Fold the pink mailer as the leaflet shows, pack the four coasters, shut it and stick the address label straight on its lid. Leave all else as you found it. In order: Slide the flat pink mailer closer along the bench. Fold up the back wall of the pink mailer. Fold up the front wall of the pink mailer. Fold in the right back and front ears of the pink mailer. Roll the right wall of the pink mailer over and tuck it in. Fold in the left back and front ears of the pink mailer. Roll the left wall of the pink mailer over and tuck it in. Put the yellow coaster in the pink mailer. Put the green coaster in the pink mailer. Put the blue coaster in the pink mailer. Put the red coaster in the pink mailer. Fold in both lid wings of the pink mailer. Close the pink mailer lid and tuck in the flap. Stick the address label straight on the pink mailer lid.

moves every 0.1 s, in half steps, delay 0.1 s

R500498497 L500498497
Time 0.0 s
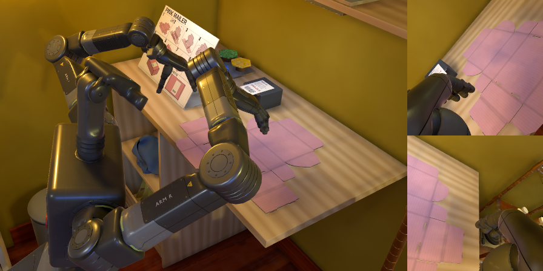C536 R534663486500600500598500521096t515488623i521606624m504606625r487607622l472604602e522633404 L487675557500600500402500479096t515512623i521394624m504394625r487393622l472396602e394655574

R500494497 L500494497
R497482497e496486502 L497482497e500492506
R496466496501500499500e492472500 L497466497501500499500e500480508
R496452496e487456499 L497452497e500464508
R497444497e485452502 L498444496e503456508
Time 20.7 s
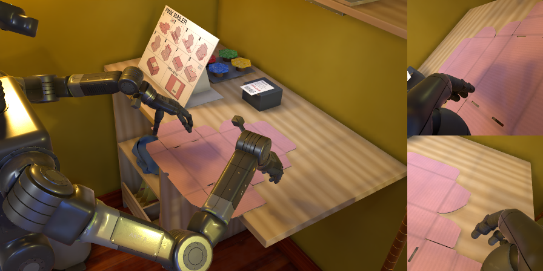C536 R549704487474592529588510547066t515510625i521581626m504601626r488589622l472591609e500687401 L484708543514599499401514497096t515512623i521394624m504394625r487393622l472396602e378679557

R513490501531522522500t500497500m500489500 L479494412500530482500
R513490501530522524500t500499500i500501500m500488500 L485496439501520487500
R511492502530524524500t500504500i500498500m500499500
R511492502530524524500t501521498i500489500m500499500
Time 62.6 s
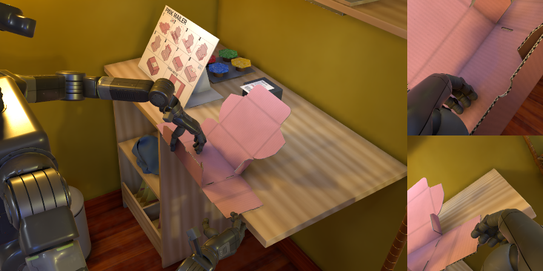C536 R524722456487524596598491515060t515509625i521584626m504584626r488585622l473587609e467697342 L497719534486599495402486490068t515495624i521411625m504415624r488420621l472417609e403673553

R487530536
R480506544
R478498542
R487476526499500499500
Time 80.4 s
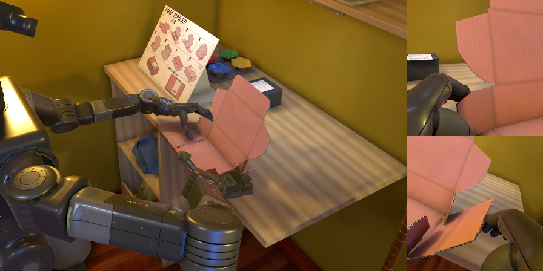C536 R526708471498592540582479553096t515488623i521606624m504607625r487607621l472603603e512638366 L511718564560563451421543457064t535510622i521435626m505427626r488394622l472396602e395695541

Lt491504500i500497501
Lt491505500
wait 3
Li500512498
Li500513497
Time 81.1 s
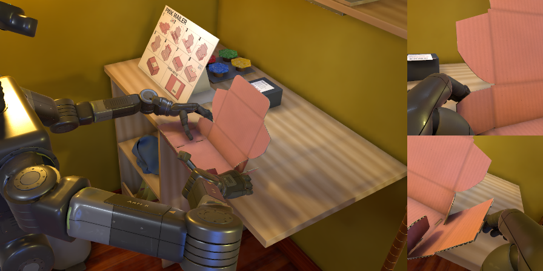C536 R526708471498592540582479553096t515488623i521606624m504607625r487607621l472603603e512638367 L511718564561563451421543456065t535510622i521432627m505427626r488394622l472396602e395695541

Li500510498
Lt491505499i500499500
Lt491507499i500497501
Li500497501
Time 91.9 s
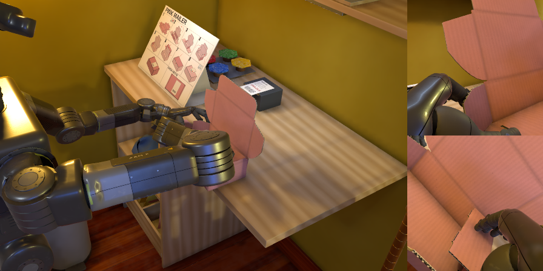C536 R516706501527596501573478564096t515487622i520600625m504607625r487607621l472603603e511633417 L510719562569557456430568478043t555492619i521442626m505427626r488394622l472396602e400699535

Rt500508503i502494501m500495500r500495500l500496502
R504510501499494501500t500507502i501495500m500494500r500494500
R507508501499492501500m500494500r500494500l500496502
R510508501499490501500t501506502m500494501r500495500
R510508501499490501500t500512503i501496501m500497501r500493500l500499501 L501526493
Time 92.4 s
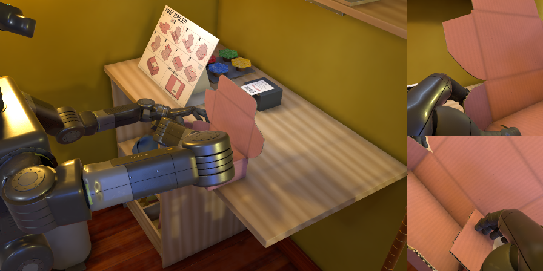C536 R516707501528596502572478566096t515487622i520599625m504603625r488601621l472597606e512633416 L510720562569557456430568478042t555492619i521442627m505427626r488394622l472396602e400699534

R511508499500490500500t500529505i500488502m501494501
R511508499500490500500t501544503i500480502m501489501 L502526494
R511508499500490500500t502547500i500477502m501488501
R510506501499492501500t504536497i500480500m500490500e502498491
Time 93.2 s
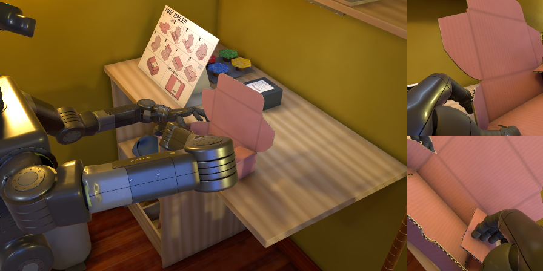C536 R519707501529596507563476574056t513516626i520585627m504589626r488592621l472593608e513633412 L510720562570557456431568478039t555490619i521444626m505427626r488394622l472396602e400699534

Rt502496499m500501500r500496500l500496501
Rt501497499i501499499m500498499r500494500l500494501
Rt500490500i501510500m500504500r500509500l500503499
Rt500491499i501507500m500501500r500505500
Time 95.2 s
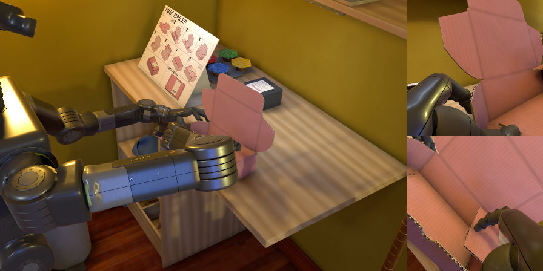C536 R519707502528596507563477574096t515497624i521598625m504636614r484635606l466615595e513633412 L510720562570557456430568478039t556489619i521444626m505427626r488394622l472396602e400699534

Rm500504498l498504496
Rm500504498l498504496
Rt500498500l499502497
Rt501504501m500503498
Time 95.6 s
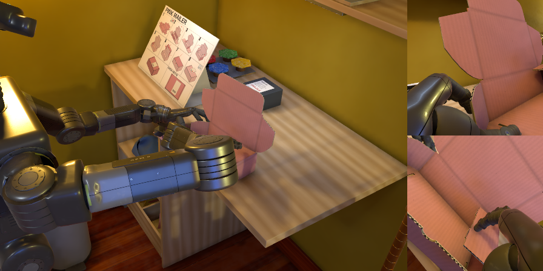C536 R519707502528596507563477574096t515497624i521598625m503642611r484639604l464620590e513633412 L510720562570557456430568478039t556489619i521444626m505427626r488394622l472396602e400699534

Rm500503499
Rt501505501
hold
hold
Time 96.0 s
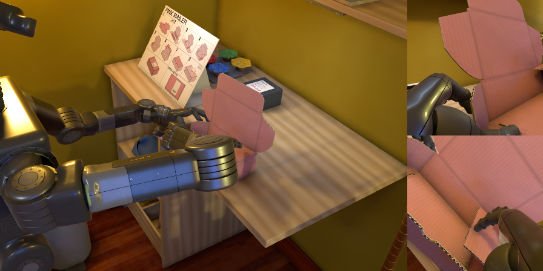C536 R519707502528596507563477574096t516501625i521598625m503645610r484638604l464620589e513633412 L510720562570557456430568478039t556489619i521444626m505427626r488394622l472396602e400699534

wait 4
Rt499494499
Rt500499500
Rt500501500
hold
hold
hold
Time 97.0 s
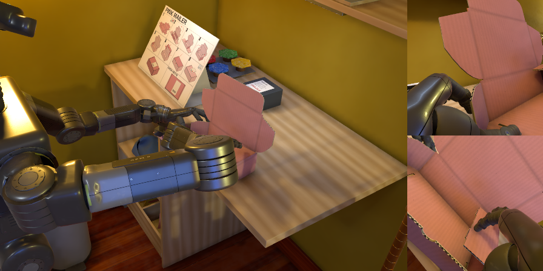C536 R519707502528596507563477574096t516501625i521598625m503645610r484638604l464620589e513633412 L510720562570557456430568478039t556489619i521444626m505427626r488394622l472396602e400699534

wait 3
Rt500495499i500500501m501497502r500498502l501499502
Rt500499500i500497501
Ri500495501r500498501
Ri500494500
Rt500502500
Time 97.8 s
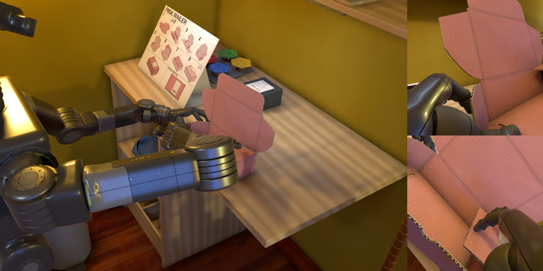C536 R519707502528596507563477574096t516500625i521597625m504642612r484636606l464619590e513633412 L510720562570557456430568478039t556489619i521444626m505427626r488394622l472396602e400699534

Ri500494500
hold
Ri499494501
Rt500499500
Ri500495502
Ri500496502
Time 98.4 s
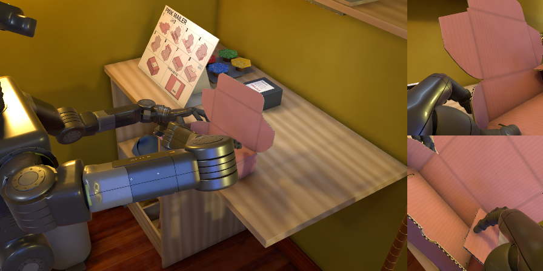C536 R519707502528596507563476574096t516501625i521595625m504642612r484636606l465619591e513633412 L510720562570557456430568478039t556489619i521444626m505427626r488394622l472396602e400699534

Ri501497502
Ri501498501
Rt500482496i501499499
Rt500492499i501507497
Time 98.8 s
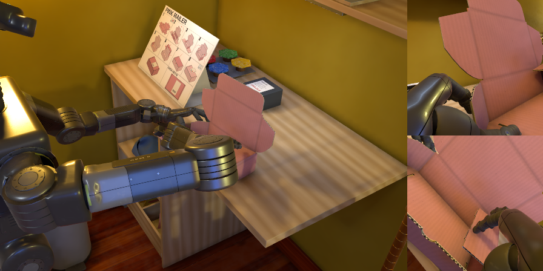C536 R519707502528596507563476574096t516500625i521595627m504642612r484636606l465619591e513633412 L510720562570557456430568478039t556489619i521444626m505427626r488394622l472396602e400699534

Rt498500499
Rt497513502i500506497
Ri499501499
Ri499495500
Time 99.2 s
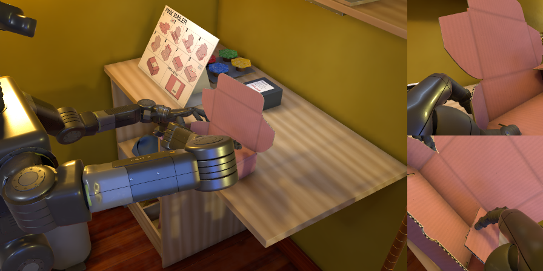C536 R519707502528596506563477574096t513499624i522601623m504642612r484636606l465619591e513633412 L510720562570557456430568478039t556489619i521444626m505427626r488394622l472396602e400699534

Ri499490503
Ri499493503
Ri500493503
Rt500499500i500492503
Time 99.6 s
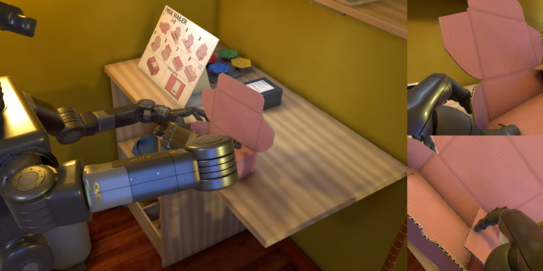C536 R519707502528596507563477574096t513503625i520597625m504642612r484636606l465619591e513633412 L510720562570557456430568478039t556489619i521444626m505427626r488394622l472396602e400699534

Rt500499500i501491502
hold
Ri501499499
Ri501506498
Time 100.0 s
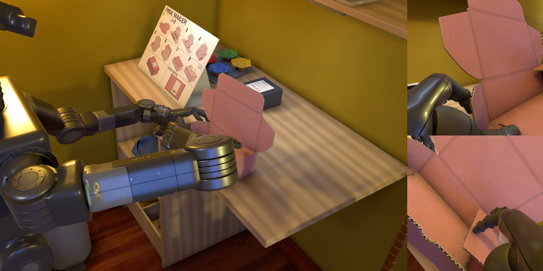C536 R519707502528596507563476574096t513502625i521594627m504642612r484636606l465619591e513633412 L510720562570557456430568478039t556489619i521444626m505427626r488394622l472396602e400699534

R501500499i500507497
R500496500i500507497
R502494504i499504498
R503496505i498498500
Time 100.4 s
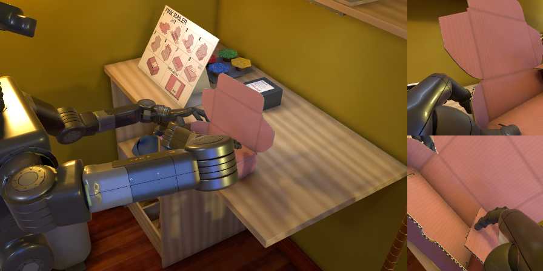C536 R519707502528596506563477574096t513502625i521601623m504642612r484636606l465619591e513632412 L510720562570557456430568478039t556489619i521444626m505427626r488394622l472396602e400699534

R507498507i499492502
R509498508i500491503
R510500506499500501500i501493503
R507500507i501493503
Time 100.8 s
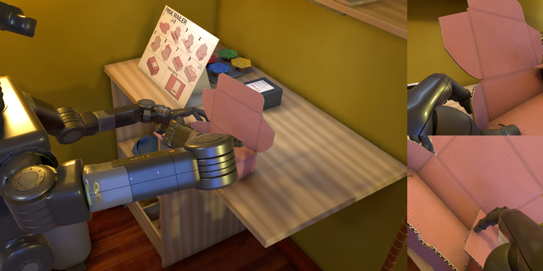C536 R520706503528596506563477574096t513502625i520595625m504642612r484636606l465619591e513632412 L510720562570557456430568478039t556489619i521444626m505427626r488394622l472396602e400699534

R507500504497498500500i501495502
Ri501499500
R504502501t500495499i501505498
Rt503489497i500507497
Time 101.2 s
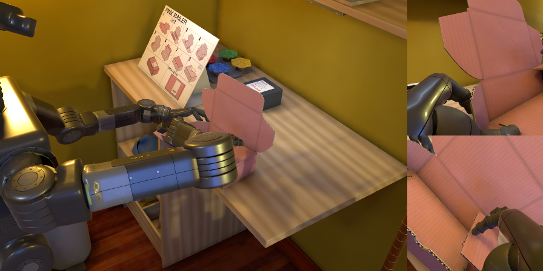C536 R521706504528596506562478575096t513501625i521591627m504642612r484636606l465619591e512632413 L510720562570557456430568478039t556489619i521444626m505427626r488394622l472396602e400699534

Rt502490498i499507497
Rt495494498i498508497
Rt491499499
R503502500t492501499i499502500
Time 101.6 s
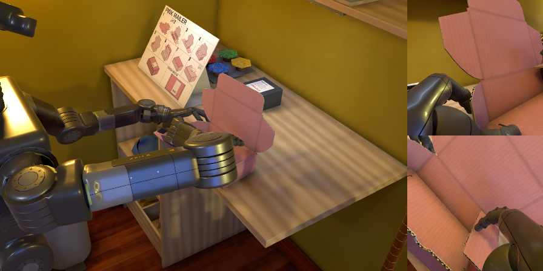C536 R521706504528596505562478575096t511491623i520600623m504642612r484636606l465619591e512632413 L510720562570557456430568478039t556489619i521444626m505427626r488394622l472396602e400699534

Ri501495503
Ri502493503
Rt499500500i503492503
R503502500i503488503
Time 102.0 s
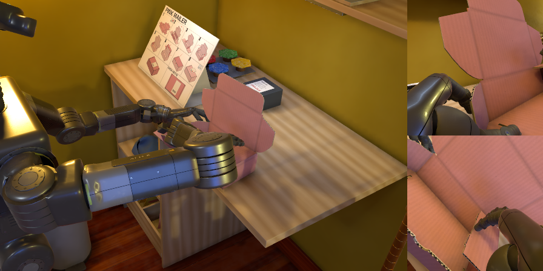C536 R521706504528596506562477575096t505492622i521599625m504642612r484636606l465619591e512632413 L510720562570557456430568478039t556489619i521444626m505427626r488394622l472396602e400699534

Ri502486502
Ri500488501
Ri498496500
Ri496501498
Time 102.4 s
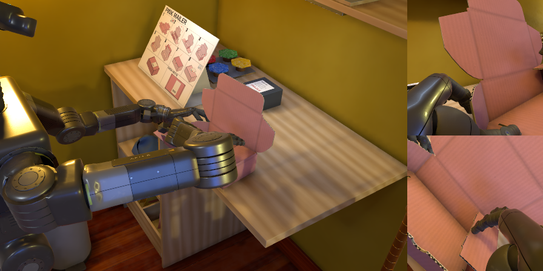C536 R522706504528596506562477575096t505492622i523592627m504642612r484636606l465619591e512632413 L510720562570557456430568478039t556489619i521444626m505427626r488394622l472396602e400699534

Ri494505497
Ri494506497
R501502499i497507498
Ri502505500
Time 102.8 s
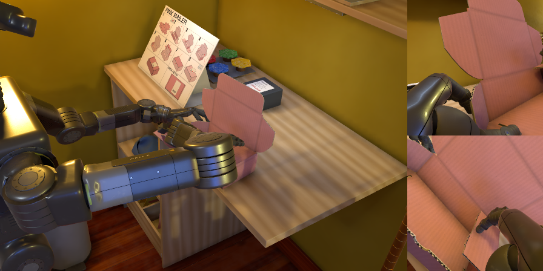C536 R521706504528596506562478575096t505492622i516598623m504642612r484636606l465619591e512632413 L510720562570557456430568478039t556489619i521444626m505427626r488394622l472396602e400699534

Ri507497503
Ri508492504
Ri508491503
Ri505486502
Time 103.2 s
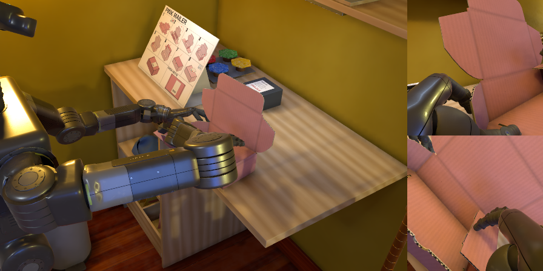C536 R522706504528596506562478575096t505492622i523598626m504642612r484636606l465619591e512632413 L510720562570557456430568478039t556489619i521444626m505427626r488394622l472396602e400699534

Ri501489501
Ri495494500
Ri492499499
Ri492502498
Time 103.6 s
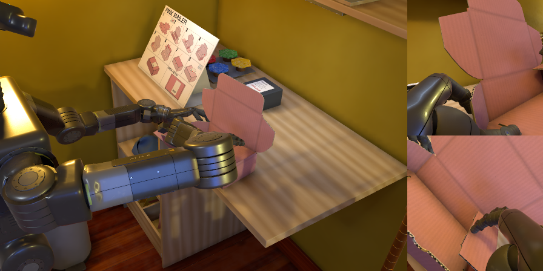C536 R521706504528596506562477575096t505492622i522593626m504642612r484636606l465619591e512632413 L510720562570557456430568478039t556489619i521444626m505427626r488394622l472396602e400699534

Ri492504497
R503502500499502501500i494506498
R502502504500510500500i499506499
R501500511500520500500i506502501
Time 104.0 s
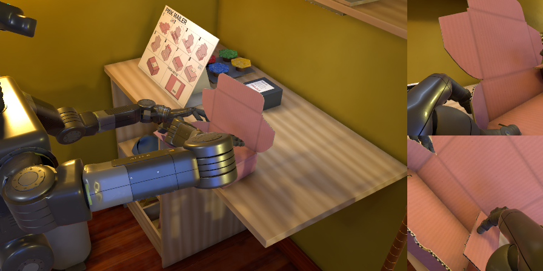C536 R521707504528596505563478575096t505492622i514598623m504642612r484636606l465619591e512632413 L510720562570557456430568478039t556489619i521444626m505427626r488394622l472396602e400699534

R499500516500528500500i508497503
R501500517501530501500i508492503
R501502517500530500500i507490503e483504546
R502502515500528500500i505491502
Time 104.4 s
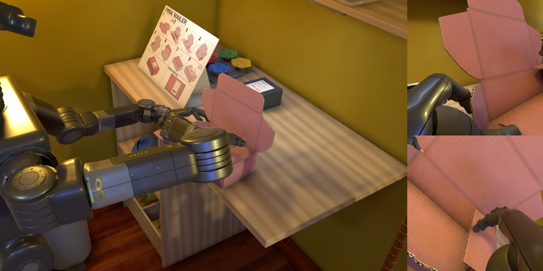C536 R521706507528596501574477563096t505492622i523595626m504642612r484636606l465619591e510634419 L510720562570557456430568478039t556489619i521444626m505427626r488394622l472396602e400699534

R505504510500510500500i501494500
R510506498499488501500t502500500i497503498
R513506488499470501500i492508497
R516506485497464500500t503502501i492509497
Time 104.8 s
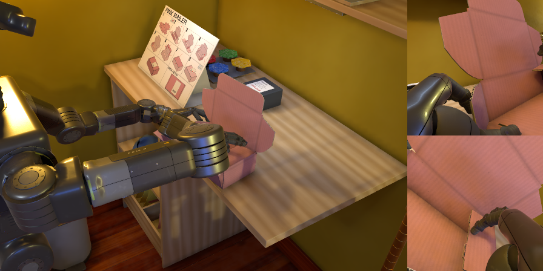C536 R522706508529596500577477560096t506490621i523591626m504642612r484636606l465619591e509634423 L510720562570556456430568478039t556489619i521443626m505427626r488394622l472396602e400699534

R519506485499462501500t502501501i491511496
R519506488497462503500t502502501i496508497
R519506490493464507500t502501501i502503500e509486463
R517506493489468509500e503480481
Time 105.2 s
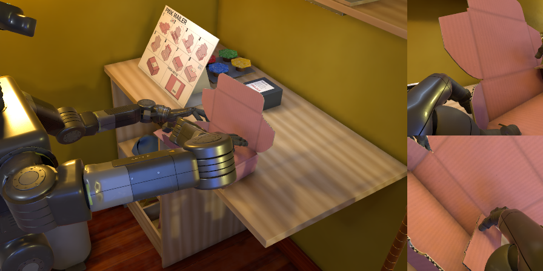C536 R525708506527596506560479577096t510490622i514604622m504642612r484636606l465619591e512634414 L510720562570557456430568478039t556489619i521443626m505427626r488394622l472396602e400699534

R511504497491480508500e500478492
R507502498e500492497
Re500500500
hold
